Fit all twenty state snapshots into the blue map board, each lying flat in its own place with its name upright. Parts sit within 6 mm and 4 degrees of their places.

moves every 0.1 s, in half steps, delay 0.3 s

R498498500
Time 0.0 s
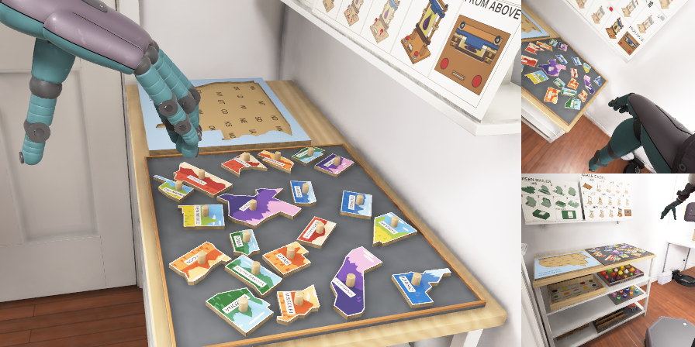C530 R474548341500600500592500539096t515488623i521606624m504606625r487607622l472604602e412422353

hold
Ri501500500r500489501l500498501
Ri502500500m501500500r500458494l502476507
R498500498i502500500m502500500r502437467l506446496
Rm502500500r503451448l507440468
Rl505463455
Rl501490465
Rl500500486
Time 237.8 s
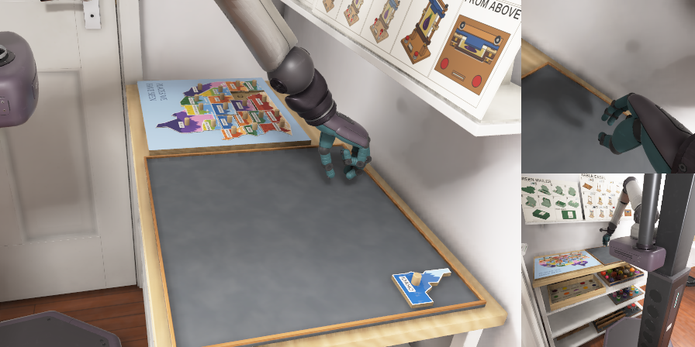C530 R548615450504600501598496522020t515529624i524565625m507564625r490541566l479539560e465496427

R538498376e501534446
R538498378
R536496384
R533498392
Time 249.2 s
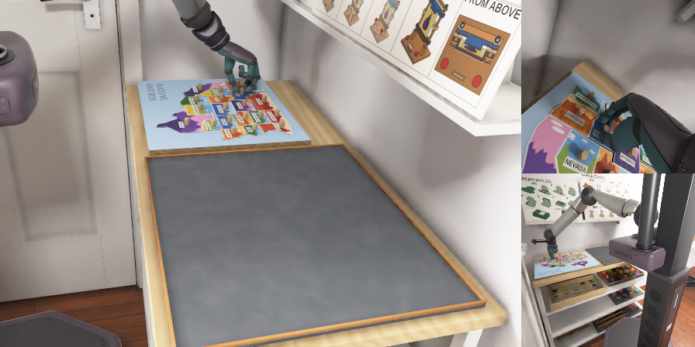C530 R495619576508600498596493526020t515528625i525562625m507564625r490542559l478540554e448514499

R463450450r500500502l500500502
R449448430r500500502l500500502
R438448417l501500501
R431450407r500499501
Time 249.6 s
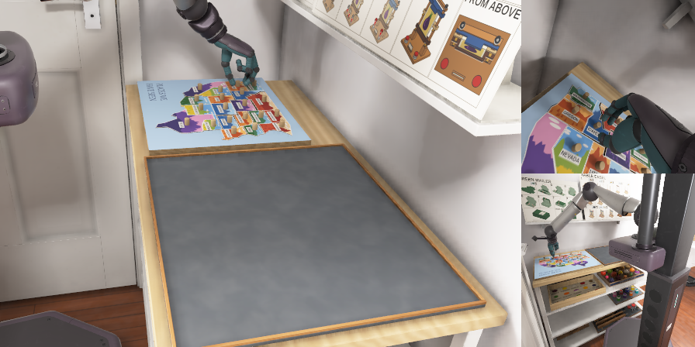C530 R491613571508600498596493526021t515529625i524564625m507565626r490542563l478540558e447505496

R427452405r500499501l501499501
R427456405
R429458407r500499501
R434462411
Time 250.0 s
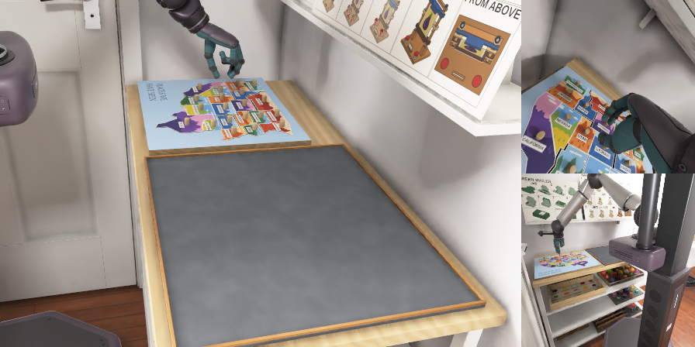C530 R482605558509600498596492526020t515529625i524564625m507565626r490542564l479540559e444493489

R436466415r500499501
R442470425
R449476432
R457482444
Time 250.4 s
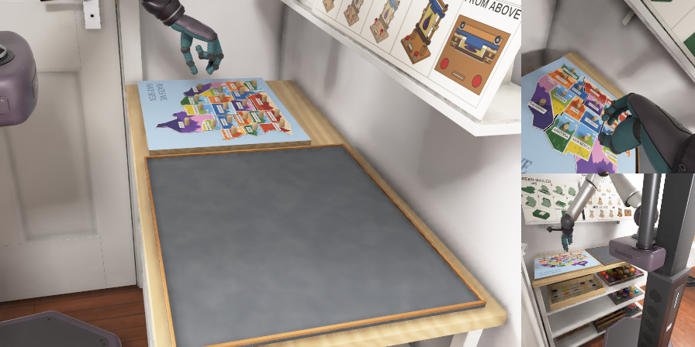C530 R468597541509600498596492526020t515529625i524564625m507565626r490540566l479539560e436477479

R466490456
R476494467
R485498479
R491498486
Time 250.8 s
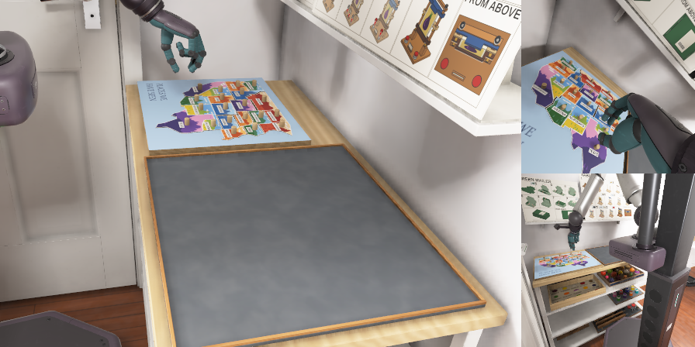C530 R460594531508600498596492526020t515529625i524564625m507565626r490540566l479539560e431470473

hold
hold
hold
hold
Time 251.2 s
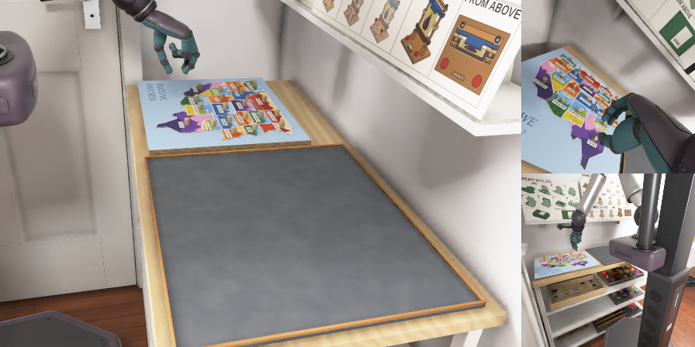C530 R458594528508600498596493526020t515529625i524564625m507565626r490540566l479539560e430469472

hold
hold
hold
hold
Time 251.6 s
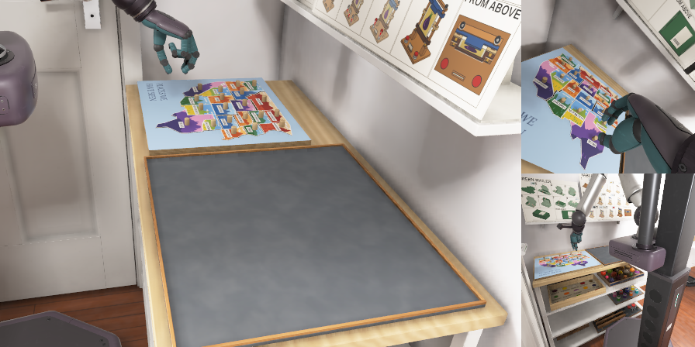C530 R458594528508600498596493526020t515529625i524564625m507565626r490540566l479539560e430469472

hold
hold
hold
hold
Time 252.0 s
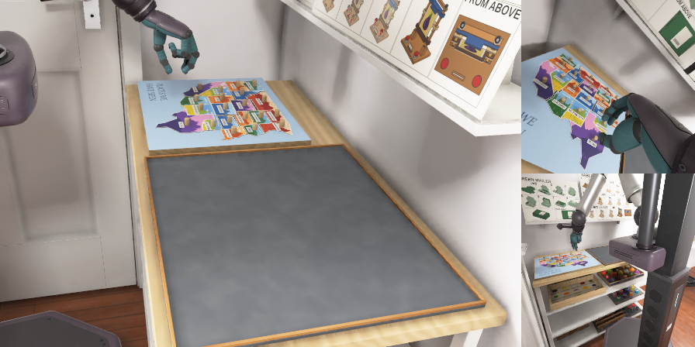C530 R458594528508600498596493526020t515529625i524564625m507565626r490540566l479539560e430469472

done
